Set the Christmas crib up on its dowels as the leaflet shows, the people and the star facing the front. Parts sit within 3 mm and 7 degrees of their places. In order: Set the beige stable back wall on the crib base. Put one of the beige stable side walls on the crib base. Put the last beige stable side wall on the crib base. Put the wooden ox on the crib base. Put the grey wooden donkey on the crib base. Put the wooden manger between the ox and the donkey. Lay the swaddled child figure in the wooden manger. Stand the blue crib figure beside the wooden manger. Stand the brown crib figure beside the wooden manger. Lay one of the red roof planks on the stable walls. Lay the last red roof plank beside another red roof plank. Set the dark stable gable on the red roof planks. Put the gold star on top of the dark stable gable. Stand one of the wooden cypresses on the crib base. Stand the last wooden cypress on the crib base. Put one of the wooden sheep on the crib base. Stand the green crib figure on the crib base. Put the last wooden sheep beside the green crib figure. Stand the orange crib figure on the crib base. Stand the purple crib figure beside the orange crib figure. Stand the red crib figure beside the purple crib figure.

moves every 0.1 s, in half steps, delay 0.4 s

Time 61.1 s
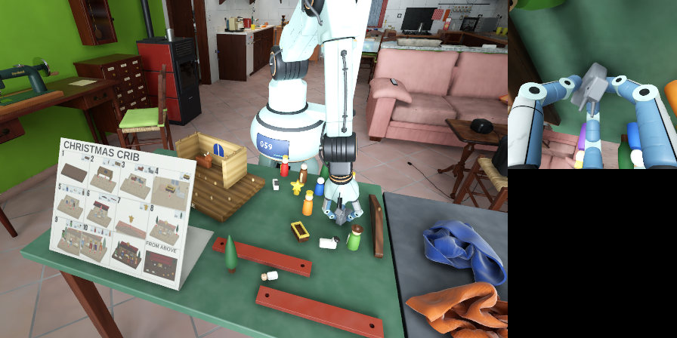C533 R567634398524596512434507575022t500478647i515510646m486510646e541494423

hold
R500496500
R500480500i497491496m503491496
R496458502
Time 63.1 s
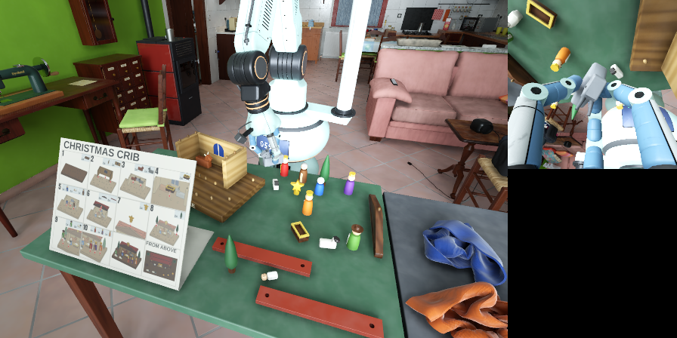C533 R509592413526596506468502595014t500478647i507509644m493509644e512464459

R392488539510536500500
R420494549508530499500
R455502559508528499500
R489516568508524499500
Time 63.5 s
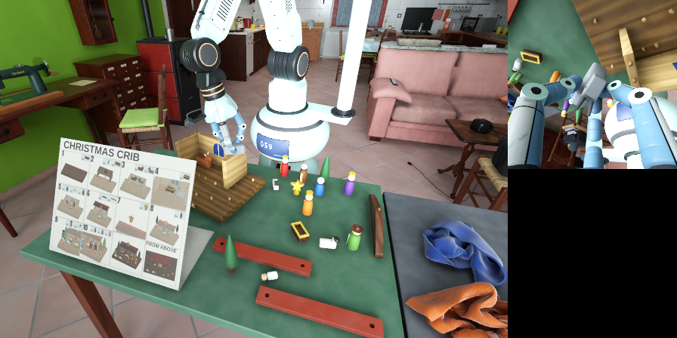C533 R481586418527596503500497600014t500478647i507509644m493509644e502464463

R518540573510526498500
R538566574510530498500
R541592561511530499500
R535608543511526499500
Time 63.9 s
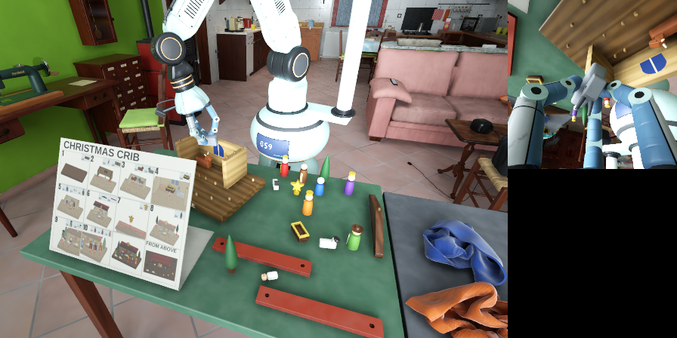C533 R464585428529596502524490596014t500478647i507509644m493509644e494466467

R523610526508522499500
R511594512504518501500
R506572505503512500500
R503550503
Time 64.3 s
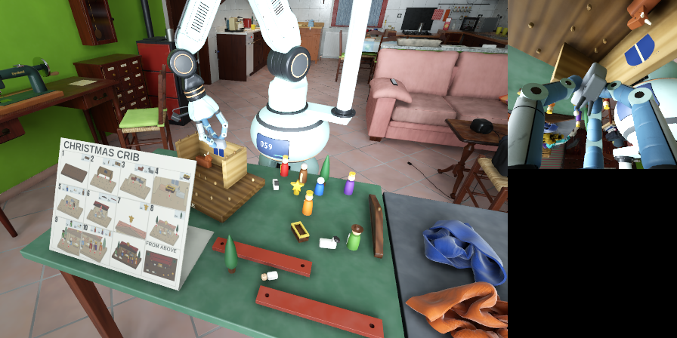C533 R470598443531595502543483588014t500478647i507509644m493509644e490467468

R500528500
hold
R500500500
hold
